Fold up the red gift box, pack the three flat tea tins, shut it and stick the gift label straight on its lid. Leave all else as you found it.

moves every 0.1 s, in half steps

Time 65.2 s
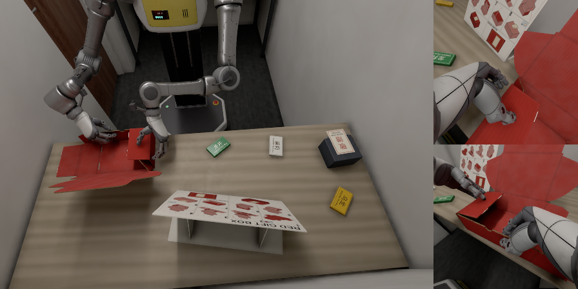C561 R382709380551583524530509405000t518546632i522561634m506559633r489557630e338694475 L426702355442570457422468553071t511495633i525408635m506408635r489407632e508682435

Rt502534480i499479490 L512506487477506513500t500499501i500498500m500498500r500498500
Rt502534480 L512508487482506514500t500501500i500495500m500495500r500495500
Rt502534480i500478490 L512508487486506514500t500499500i500497500m500497500
Rt502534480i501478489 L513508484489506515500t500501500i500494500m500494500r500494500
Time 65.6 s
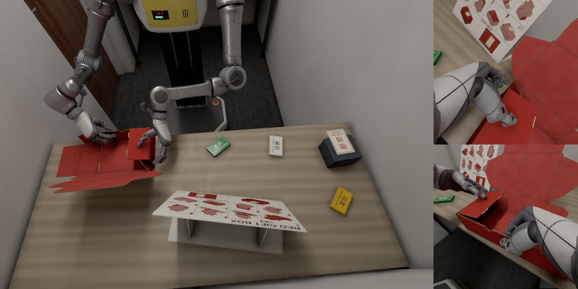C561 R382709380551583524530509405000t518547632i521560634m506559633r489557630e338694475 L427702352433557453428467562079t510499634i525403636m506403635r489403632e515684438

Rt502534480 L512508482489506515500t500499500i500497500m500497500r500498500
Rt502534480i498479490 L510508483491508515500t500502500i500495500m500495500r500495500
Rt502534480 L508508482493510514500t500499501i500498500m500498500r500498500
Rt501534480i497481491 L509508479496514512500t500502500i500495500m500495500r500495500
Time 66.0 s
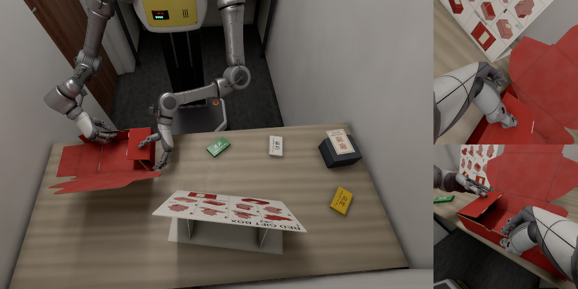C561 R382709380551583524530509405000t518546632i526560634m506559633r489557630e338694475 L428703349425548454436463567087t510502633i525399636m506399635r489398632e519686440

Rt502535479i494484492 L508508477498516512500t499504500i500493500m500493500r500493499e509506507
Rt502535479i496481491 L508506482499512509500e500508511
Rt502534479i500478489 Le497506508
Rt501534480i498479490 Lt500498501r500499500
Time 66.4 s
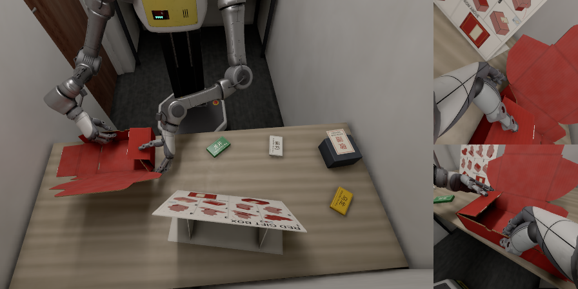C561 R382709380551583524530509405000t518546632i524560634m506559633r489557630e338694475 L428704345417541462446459573102t509510633i525391636m506392635r489391631e521686441

Rt501534480i497480491 L503500503497498499500t500497501
Rt502535479i495483492 L503500501t501496501
Rt502536479i493485493m499492496 Lt501496501
Rt502536478 Lt501495502
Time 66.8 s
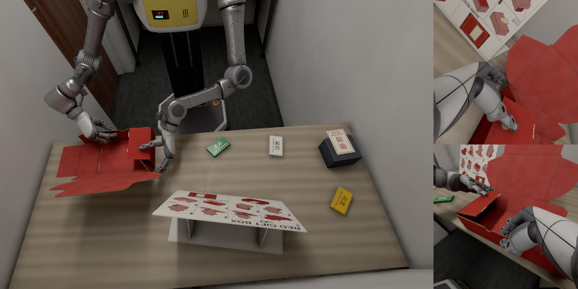C561 R382709381551583524530509405000t518546632i526560634m506559633r489557630e338694475 L428704345417541461446460573101t509509633i525391636m506392635r489391631e521686441

Rt502535479i496481491
Rt502535479 Lt501494502
Rt502535479i494482491
Rt502535479i493483492 Lt501494501
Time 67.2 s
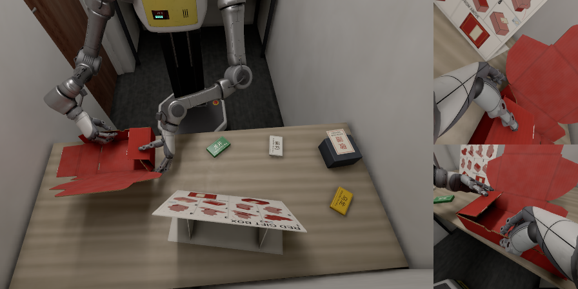C561 R382709381551583524530509405000t518546632i528560634m505559633r489557630e338694475 L428704345417541461446459574100t509508634i525391636m506392635r489391631e521686441

Rt502535479i494482491 L503502501500500500500t500498500m500501500r500502500
Rt502535479i496480490 L499504492500510506500t500497500i500502500
Rt502535479 L495508483502522516500t500496501m500502500r500503500
Rt502535479 L494508485499526520500t500481503i499510501m500506500r500503500
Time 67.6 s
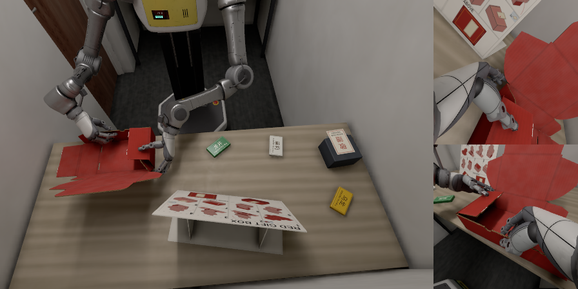C561 R382709380551583524530509405000t518546632i528560634m505559633r489557630e338694475 L427705343412536469454455577099t509508633i525393636m506393635r489393631e522685440

Rt502535479i493482491 L495504493496524517500t501468502i499516502m500510500r500505500
Rt503536479 L496502500495520515500t502460500i499519502m500511500
Rt503535479i495480490 L496502500496516510500t502452495i499522500m500512500r500504500
Rt502535480i501478490 L494502507494508507500t501462494
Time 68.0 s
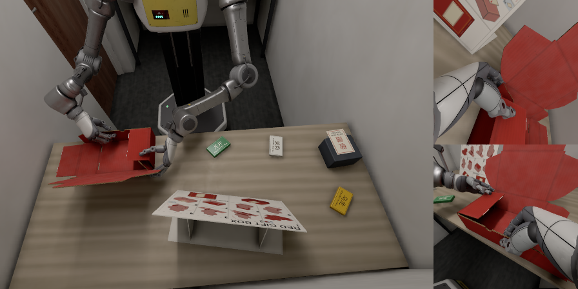C561 R382709381551583524530509405000t518546632i522560634m505559633r489557630e338694475 L425704343405524482472453584054t514479636i523412638m506406635r489398631e526682438

Rt502535479i499479490 L497502514494498502500t503464486i500527492m500518497r500504500e494518517
Rt502535479i494481491 L500500522493494499500t503472487i500526492m500526496r500506500e492526527
Rt502535479 L501498523490494496500t500485493i500517495m500520498r500508500e492526527
Rt502535479i496480490 L502496525490496496500t497501500i500501500m500505500e495524526
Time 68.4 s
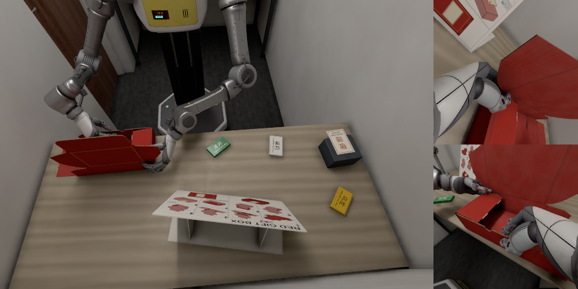C561 R382709380551583524530509405000t518546632i525560634m505559633r489557630e338694475 L424704346405523479471457585002t519450627i524435632m507428633r489405631e525686442

Rt502535479 L500496526491498495500t494523506i501485503m500490502r500502500
Rt502535479i495481491 L498496520t493539507i501474503m500481501r500499500
Rt503536479i492483492 L498500512497500499500t493538505i501475502m500481501
Rt503536478 L502500504t495530500m500487500
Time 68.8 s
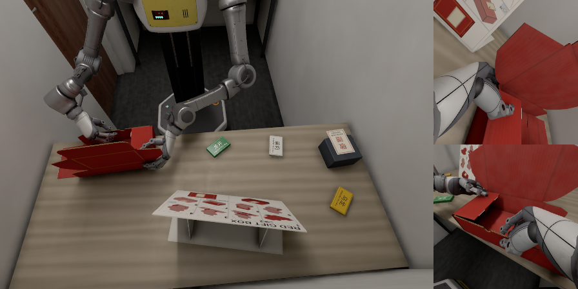C561 R382709381551583524530509405000t518546632i527559634m505558633r489557630e338694475 L423703350406525478469461587056t513483634i525411636m507410635r489406631e525689445

Rt503536479i494481491 Lt497519499m500495500
Rt503535479i499479490 Lt498512499m500499500
Rt502535480 Lt499504500i500501500
Rt502535480 Lt501482501i499509500m500504500
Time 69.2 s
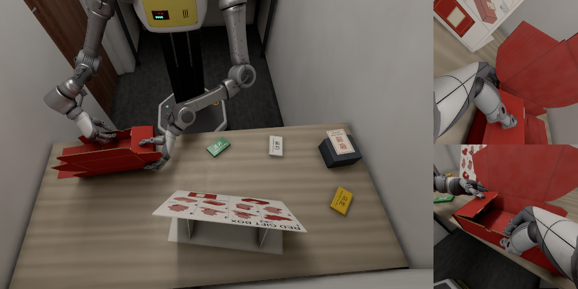C561 R382709380551583524530509405000t518546632i522560634m505559633r489557630e338694475 L424703350406524478469461587080t510502633i525406635m507405635r489406631e525689445

Rt502535479 Lt503462498i499518499m500509499r500503500
Rt502535479 L506502504500496500500t504447491i498525496m500513498r500507500
Rt502534479 L509504507500492500500t504457489i499522496m500513498
Rt502535479 L507502512497490499500t501475491i499519495m500516498r500505500
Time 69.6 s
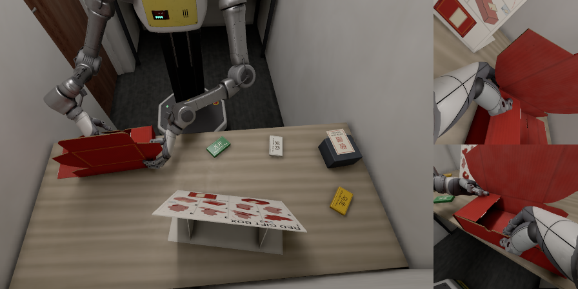C561 R382709381551583524530509405000t518546632i522560634m505559633r489557630e338694475 L424703350406524476468461586019t517460630i523430633m507419633r489411631e525690447

Rt502534480 L505506513495490493500t499492498i500509499m500512500r500504500
Rt502534480 L501508513492492486500t498503502i500505500
Rt502535479 L499510513491494482500t497510504i500501501m499505501
Rt502535479 L494512513489494479500t497513504i500499501m500503500
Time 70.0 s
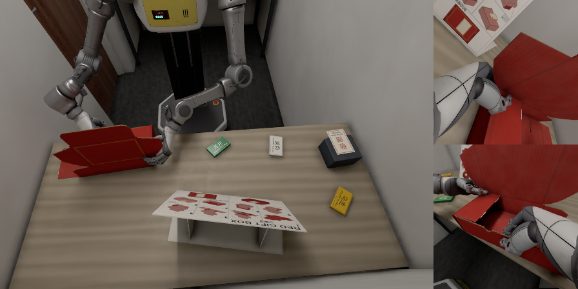C561 R382709381551583524530509405000t518546632i522560634m505559633r489557630e338694475 L425702351410529469460468586011t518456629i524432634m507425635r489415631e522693450

Rt502535479 L494516513489494479500t497515504i500498500
Rt502535479 L496518510491496484500t496516504i500498500m500502499
Rt501535479 Lt496518505
Rt501535479 Lt496519505i500499500
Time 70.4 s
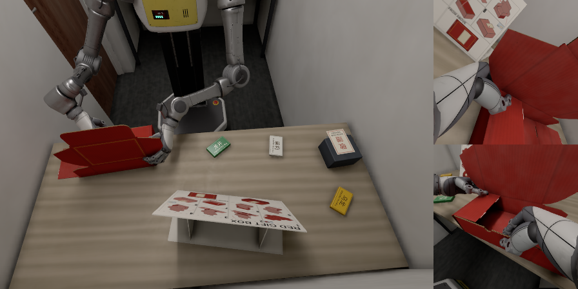C561 R382709381551583524530509405000t518546632i522560634m505559633r489557630e338694475 L424702352414536464455478586012t518455628i524429635m507424636r489415631e519694451

Rt501535479 Lm500502499
Rt501535479 Lt496520506i500499501
Rt501535479 L499516507
Rt501535479 L499510507
Rt501535479 L497508508t496523505i501495500m500497500r500498500
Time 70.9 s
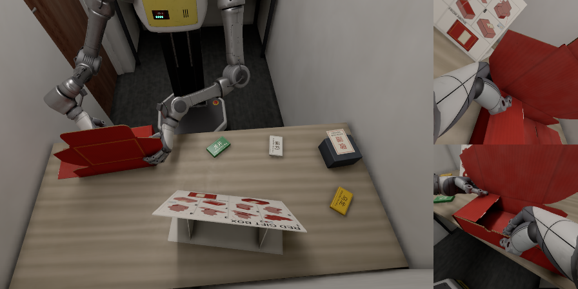C561 R382709381551583524530509405000t518546632i522560634m505559633r489557630e338694475 L424702352414536464455478586018t517460631i524427636m507423636r489415631e519694451

Rt501535479 Lt495529505i501485501m500488501r500492501e502496495
Rt501535479 Lt494532503i500478500m500485500r500488500
Rt501535479 Lt495529501i500480499m500483499r500490500
Rt501535479 Lt496525499i500486498
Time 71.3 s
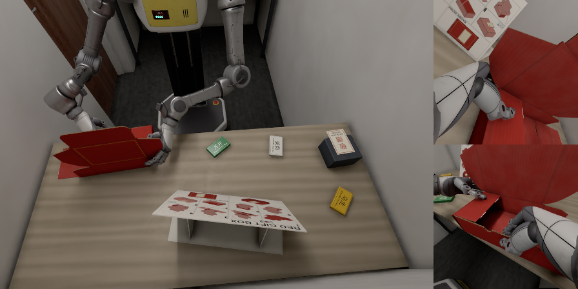C561 R382709381551583524530509405000t518546632i522560634m505559633r489557630e338694475 L424702352414536464455477586066t512487634i525404635m507405635r489403631e520693450

Rt501535479 Lt497520499i500492499
Rt500535479 Lt498516498r500499500
Rt500535479 Lt499506499i499500500m500501500r499500500
Rt500535479i499480490 L502504510497504499500t500491501i500507501m500502500r500503500
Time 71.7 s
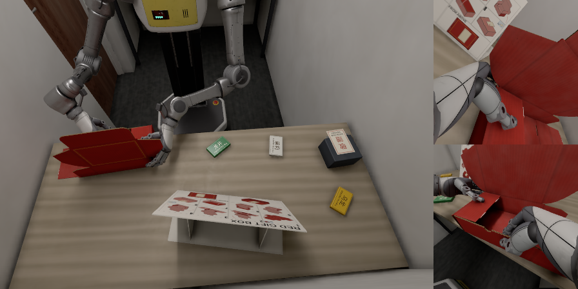C561 R382709381551583524530509405000t518546632i522560634m505559633r489557630e338694475 L424703353414536465455477586084t510502633i524399635m507403635r488402631e520693450

Rt500535479 L502508516494504500500t501474501i499515501m500506500r500505500
Rt500535479 L512514514504476498500t502468499i499518501m500508500
Rt500534479 L525520507517442495500t501476499i500510500m500505500
Rt500534479 L523520508529438486500t501480498i500505499m500505499e398520526
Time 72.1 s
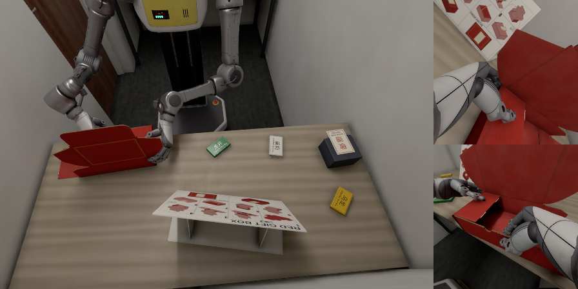C561 R382709381551583524530509405000t518546632i522560634m505559633r489558630e338694475 L426703355423539449437470572063t512491634i524416636m507408635r489404631e512698456

Rt500534480 L512518514536452477500t501483498i501503499m500505499r499502500e410496496
Rt500534480i499479490 L505516517541462473500t501485499i500501499m499508499e427476465
Rt500534480 L500514522543466472500t501491500i499500500m499503500r500501500e441462444
Rt499534479i498480490 L494514522538480472500t500497500i499499500m499497501r500503500e460454439
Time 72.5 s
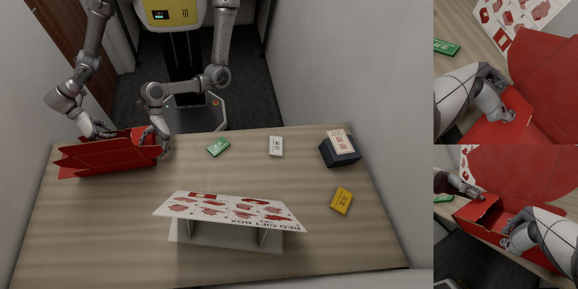C561 R382709381551583524530509405000t518546632i526559634m505559633r489557630e338694475 L427703358444565448418464544059t512488634i525413635m507413635r489406631e497694450

Rt500535479i496483491 L490516517531494470500t500498500i500498500m500497501r500505500e474454441
Rt500535479i496483492 L490518519532500472500e481452443
Rt500535479i496483492m501492496 L487520522534500473500t500499501i500501500m500501500r500501500e479446444
Rt500535479 L486526519534492467500t500497501i500502500r500503500e461436442
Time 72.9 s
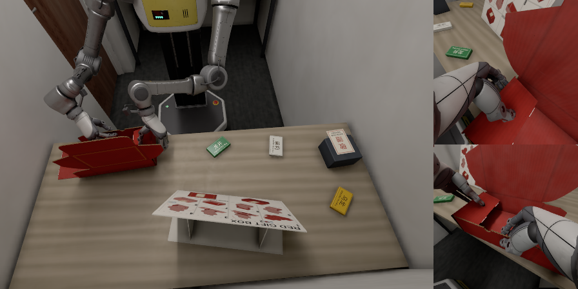C561 R382709381551583524530509405000t518546632i526559634m506559633r489557630e338694475 L426706361455581463412467535061t512488634i525411635m507410635r489409631e493684438

Rt500535479 L487510510531482464500t501491500i500504500m500502500r500506500e440422442
Rt500535479i497481491m499492497 L494504507522484474500t500492500r500506500e450442462
Rt500535480 L498500505510494487500t500493499i500504500m500503499r500505500
Rt500535479 L503500503t500494500i500505500m500503500r500504500
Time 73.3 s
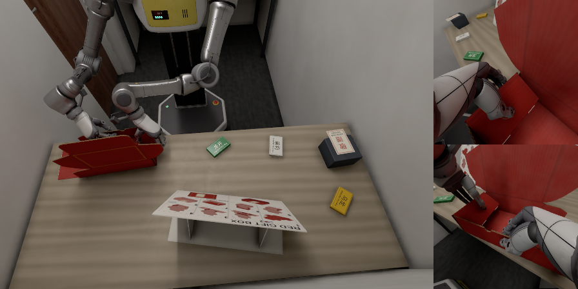C561 R382709380551583524530509405000t518546632i523560634m506559634r489557630e338694475 L424708363473593474405479522053t513483634i525414635m506413635r489416631e484673430

Rt500535479m500492496 Lt500494499m500503500
Rt500535480 L503500501500500500500t500493499m500502500r500503500
Rt500535480 L500506504506492493500t500492499i500504500m500502500e483480490
Rt500535479 L496512506514484486500t500494500r500502500e471444466
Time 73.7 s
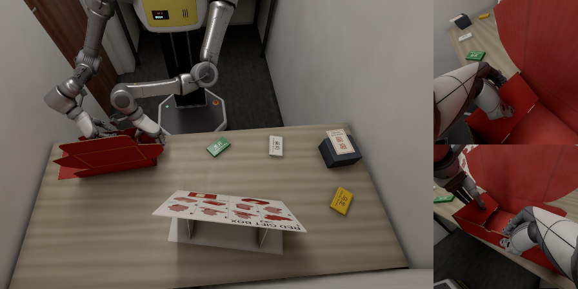C561 R382709381551583524530509405000t518546632i523560634m507559634r489558630e338694475 L424709363477594476403481518047t514479634i525416635m506416635r489420631e483671430

Rt500535479 L497516508518480480500t500493500i499504500m500502500r500502500e470418452
Rt500535479 L502516506517478482500t500496500i499506500m500502500r500502500e462428464
Rt500535479 L504516505516484485500t499496499i500506499m500503499r500503500e458452487
Rt500535479 L504516505513494488500t500495499m500503500r500503500e464468495
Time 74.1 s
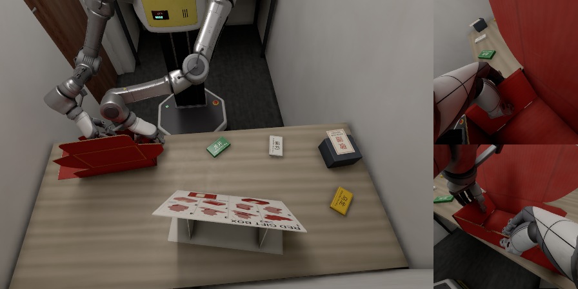C561 R382709380551583524530509405000t518546632i523560634m507559633r489558630e338694475 L425713365492599485400493503038t514475633i525422635m506419635r489423631e476658423

Rt500535479 L506514504510500492500t500495499m500503500r500503500e477478496
Rt500535480 L508510503509502496500t500496500i500501500e488484496
Rt500535479 L510508504508502499500t500496500i500501500m500502500r500502500e500488494
Rt500535479 L510506504505504502500t500495500i500502500m500502500e511492491
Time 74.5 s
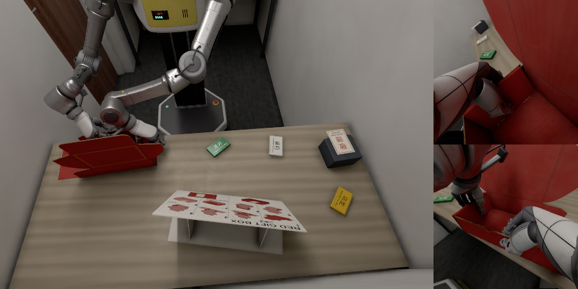C561 R382709380551583524530509405000t518546632i523560634m507559633r489558630e338694475 L426715365495599491400495504033t515473633i525424635m506422635r489426631e474655422

Rt500535479 L510504504504514505500t500494499i500503500m500502500r500502500e528492484
Rt500535479 L510500503503528503500t500493499i500504500m500503500r500502500e540480475
Rt499535480 L512498502503528503500t500491498i499505499m500503499r500502500e541474473
Rt499534480 L512494502504516509500t500490498i499504499m500503499r500502500e539480478
